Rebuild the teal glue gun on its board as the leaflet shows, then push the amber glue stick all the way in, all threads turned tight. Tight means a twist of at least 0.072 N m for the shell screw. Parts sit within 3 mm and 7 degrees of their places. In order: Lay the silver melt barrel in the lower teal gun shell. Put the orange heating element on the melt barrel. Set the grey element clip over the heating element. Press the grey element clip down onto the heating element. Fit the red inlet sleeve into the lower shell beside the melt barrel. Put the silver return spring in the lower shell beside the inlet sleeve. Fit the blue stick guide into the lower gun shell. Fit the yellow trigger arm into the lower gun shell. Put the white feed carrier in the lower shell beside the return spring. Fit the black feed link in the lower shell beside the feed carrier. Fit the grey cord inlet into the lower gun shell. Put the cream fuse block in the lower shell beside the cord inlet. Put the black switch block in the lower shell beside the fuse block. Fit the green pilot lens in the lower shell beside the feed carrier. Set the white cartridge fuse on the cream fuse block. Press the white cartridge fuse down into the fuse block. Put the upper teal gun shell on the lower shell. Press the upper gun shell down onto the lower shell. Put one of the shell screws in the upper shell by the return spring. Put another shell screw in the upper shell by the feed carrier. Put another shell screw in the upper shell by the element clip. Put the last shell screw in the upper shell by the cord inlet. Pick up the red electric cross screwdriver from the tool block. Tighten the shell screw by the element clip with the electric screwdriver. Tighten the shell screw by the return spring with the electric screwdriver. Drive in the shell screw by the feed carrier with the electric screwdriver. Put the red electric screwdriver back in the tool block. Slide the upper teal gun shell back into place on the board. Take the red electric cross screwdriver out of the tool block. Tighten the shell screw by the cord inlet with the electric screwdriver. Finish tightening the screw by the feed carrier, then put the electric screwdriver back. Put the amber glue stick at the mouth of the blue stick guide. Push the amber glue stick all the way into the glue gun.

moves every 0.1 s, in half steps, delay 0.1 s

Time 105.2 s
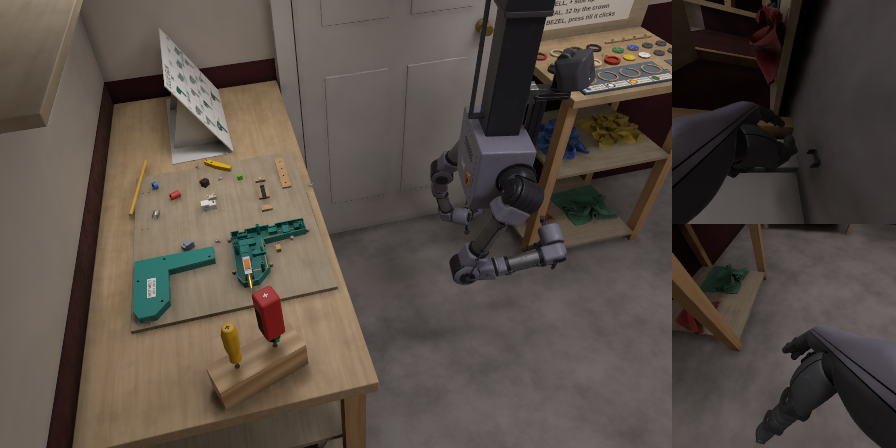C543 R680879606463582543592538507096t515488623i526605624m505606625r484606622l460602603e600852563 L652952745491570571407519470010t530450619i526391623m505459567r489462560l473464555e600849698

Lt488549498m500498505r500499504
Lm500498504r500498503
Lt498508498r500499502l500499501
hold
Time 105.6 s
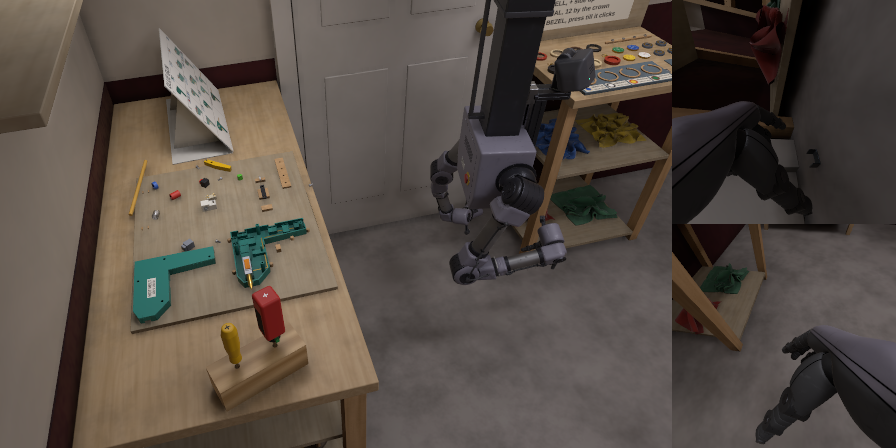C543 R680879606463582543592538507096t515488623i526605624m505606625r484606622l460602603e600852563 L652952745491570571407519470070t516511623i526395624m505457574r489460565l473463559e600849698

Lt499490501i499507501
Lt499486501i499510501
Li499511501
Lt500492500i499510500
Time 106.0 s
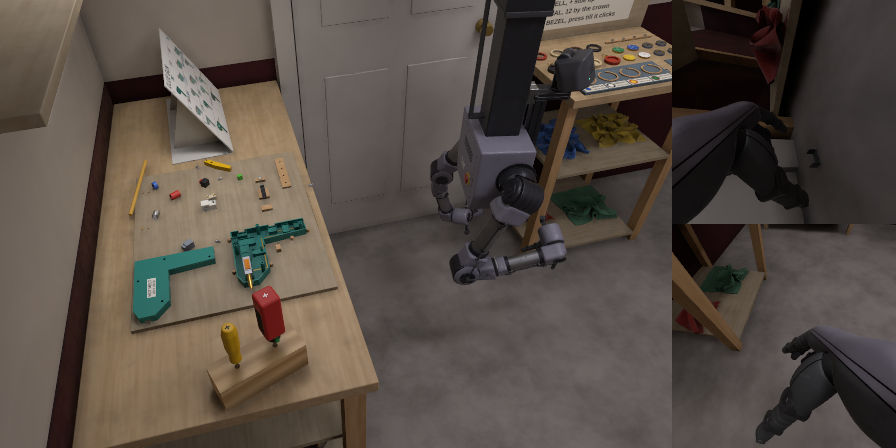C543 R680879606463582543592538507096t515488623i526605624m505606625r484606622l460602603e600852563 L652952745491570571407519470056t515501624i525404626m505457575r489460566l473462559e600849698

Lt500492500i499510500
Lt500490501i499510500
Lt500489500i499510500
Lt500489500i499511500
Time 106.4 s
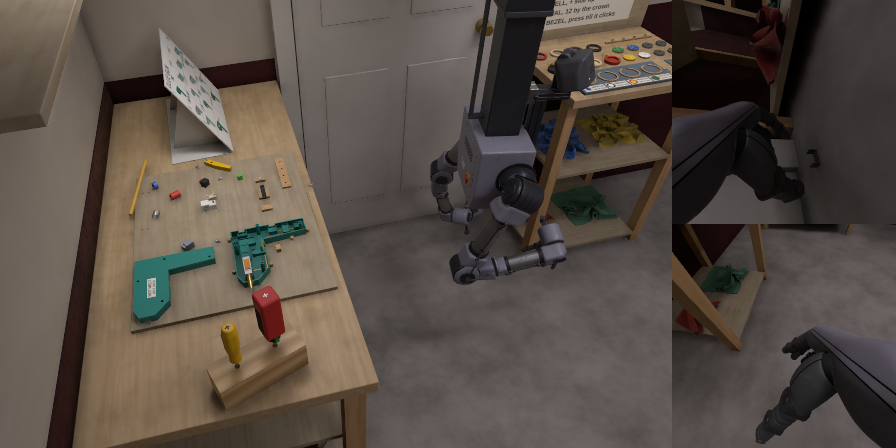C543 R680879606463582543592538507096t515488623i526605624m505606625r484606622l460602603e600852563 L652952745491570571407519470039t515491625i524417626m505457575r489460566l473462559e600849698

Lt500491500i499511500
Lt500492500i499505500
Lt500494500i499505500
Lt500496499i499509498m500500499r500500499
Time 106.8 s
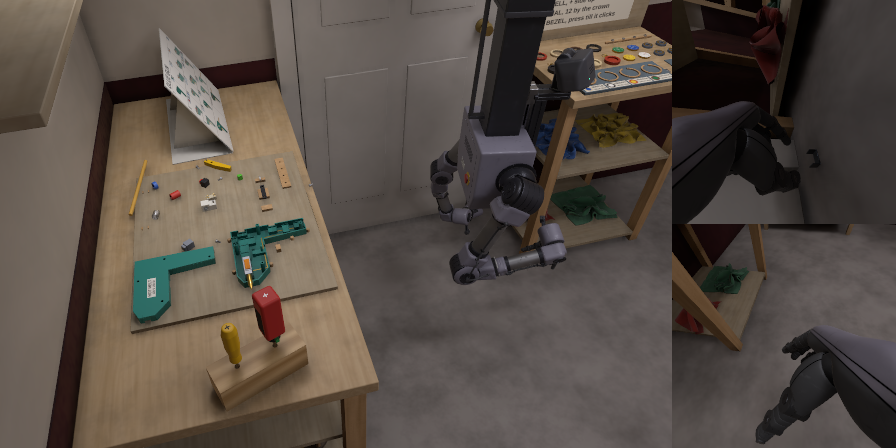C543 R680879606463582543592538507096t515488623i526605624m505606625r484606622l460602603e600852563 L652952745491570571407519470022t515479625i523428626m505457575r489460566l473462559e600849698

Lt500501500i500501500m500500499r500499500
Lt500499500i500501500
Lt500500501i500497501m500500501r500500501
Lt500499500m500500501
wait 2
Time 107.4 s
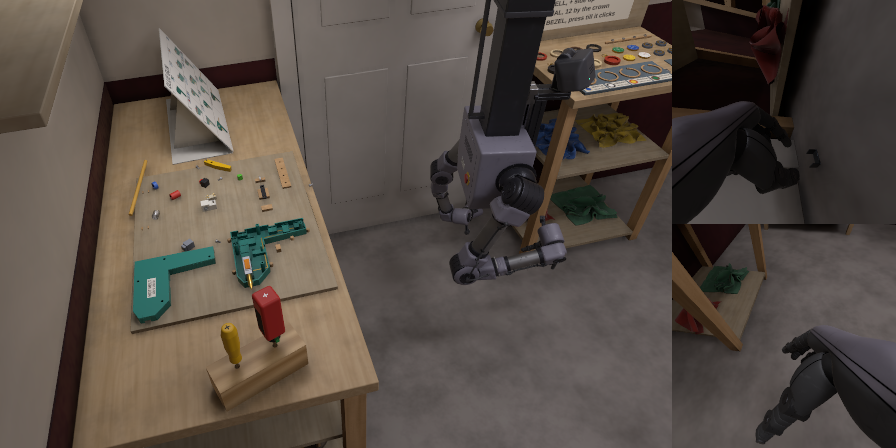C543 R680879606463582543592538507096t515488623i526605624m505606625r484606622l460602603e600852563 L652952745491570571407519470018t515477625i522431626m505457574r489460566l473462559e600849698

L501518502500504510500
L501534502498508518500
L503536500499506513500
L503528500
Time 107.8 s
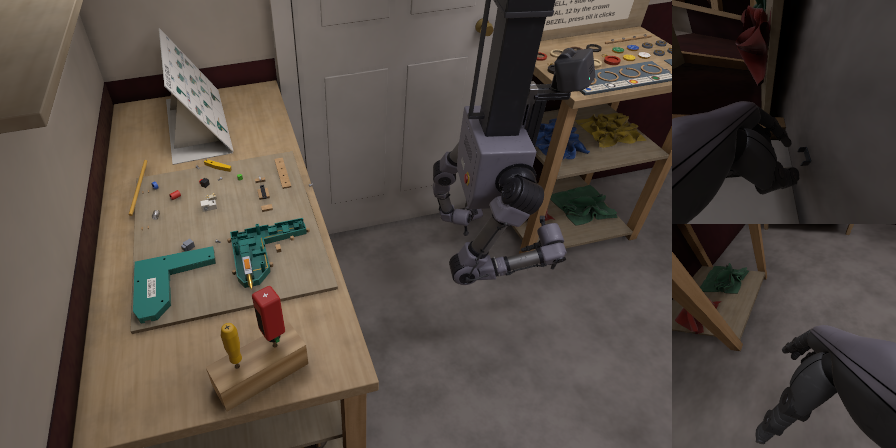C543 R680879606463582543592538507096t515488623i526605624m505606625r484606622l460602603e600852563 L652957745488569571404511473018t515477624i522431626m505457575r489460567l473462559e603851698

L499520498
L497512500
hold
L500502500
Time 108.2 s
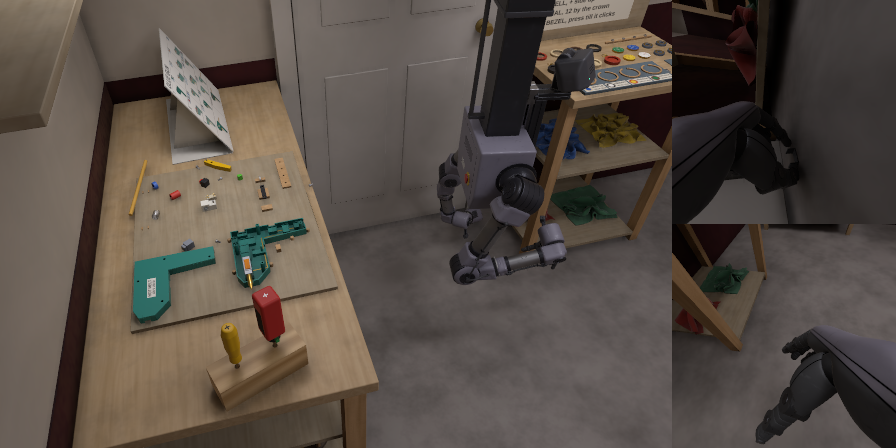C543 R680879606463582543592538507096t515488623i526605624m505606625r484606622l460602603e600852563 L652960745488569571404511473018t515477624i522430626m505457575r489460567l473462559e609853698

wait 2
Lt500498500i500502500
Lt500495500i499505500
hold
Lt500496500i499506500
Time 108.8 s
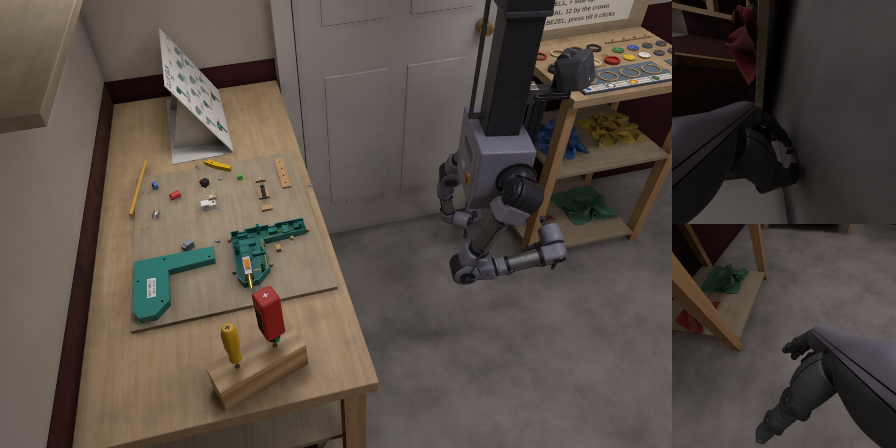C543 R680879606463582543592538507096t515488623i526605624m505606625r484606622l460602603e600852563 L652960745488569571404511473015t515475624i522432626m505457575r489460567l473462559e609853698

Lt500496500i499507499
Lt500496500i499508499
Lt500496500i499508499
Lt500499500i499505499
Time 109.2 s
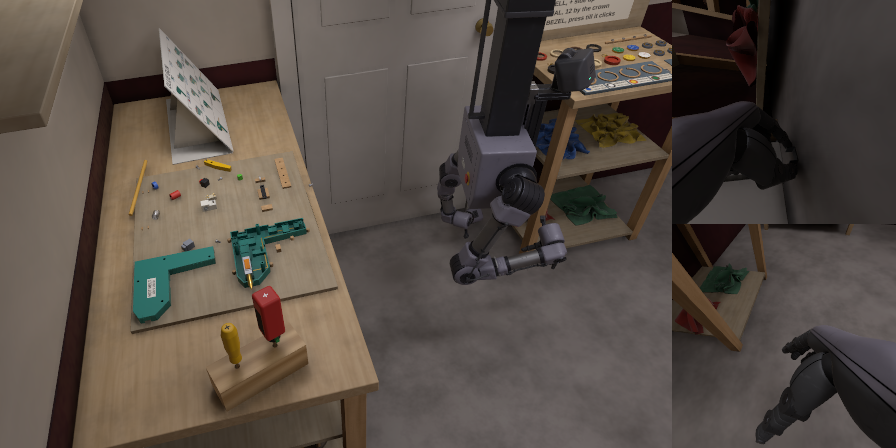C543 R681879606463582543592538507096t515488623i526605624m505606625r484606622l460602603e600852563 L653960745488569571404511473009t515470624i522435626m505457575r489460567l473462559e609853698

Lt501495498i500508497m500500499r500500499l500500499
Lt501491497i499512496m500500497r500500497l500500497
Lt501489497i499514495
Lm500500497r500500497l500500498
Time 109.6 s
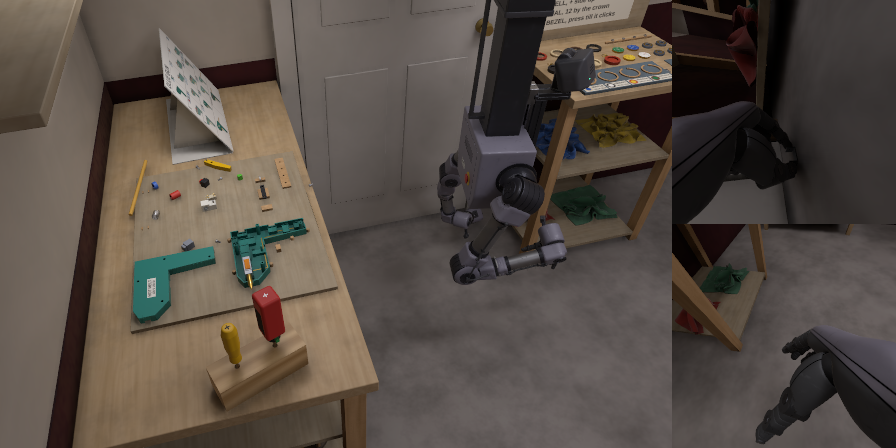C543 R681879606463582543592538507096t515488623i526605624m505606625r484606622l460602603e600852563 L653960745488569571404511473007t515469624i522436626m505457573r489460565l473462558e609853698

Lm500500497r500500497l500500498
Lt503490497m500500497r500500497l500500498
Lm500500497r500500497l500500498
L494500499
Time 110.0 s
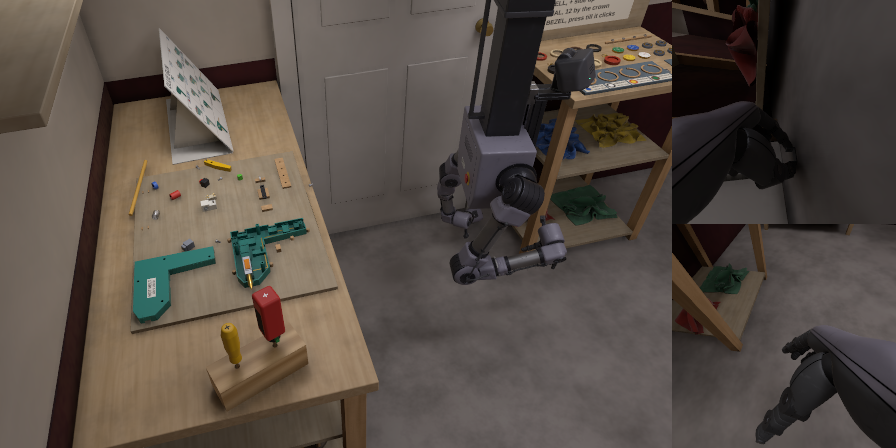C543 R681879606463582543592538507096t515488623i526605624m505606625r484606622l460602603e600852563 L652960745488569571404511473006t514468624i522437626m505456569r489460561l473462555e609853698

L496494498m500500497r500499497l500499498
L497484500t502492498i499511497m500500497l500499498
L498476501t502495499i499507498m500500497r500499498
L501472502t502496499i499506498m500499499r500499500l500499499
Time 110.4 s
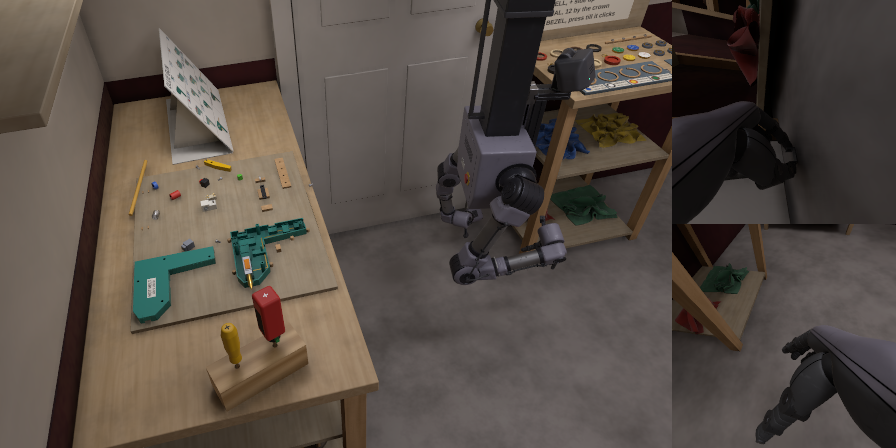C543 R680879606463582543592538507096t515488623i526605624m505606625r484606622l460602603e600852563 L652959745488569571404511473007t514469624i522437626m505456566r488459558l473461553e607852698

L501482502m500499501l500499501
Lr500500501l500500501
Lt501494499i499505499m500500502r500500501
hold
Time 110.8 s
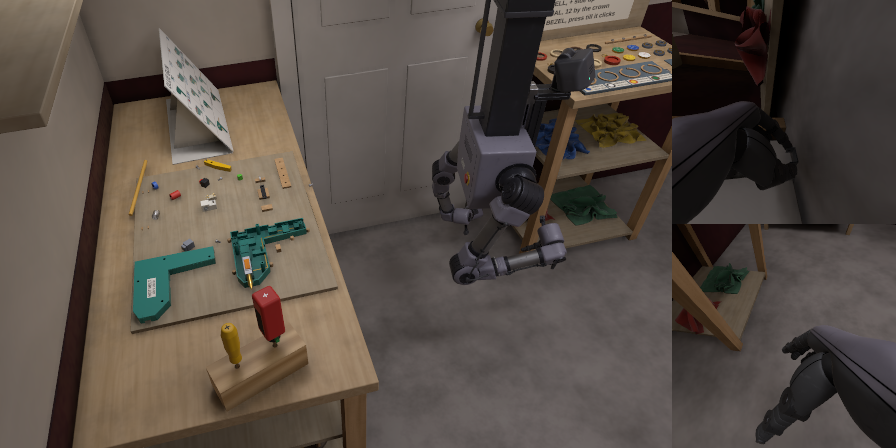C543 R680879606463582543592538507096t515488623i526605624m505606625r484606622l460602603e600852563 L652955746488569571404511473009t515470624i522438625m505455565r488458558l472461553e602850698

L499494498
L496462498499498498500
L490424497499492496500
L475396493501480487500i499507498r500500501l500500501
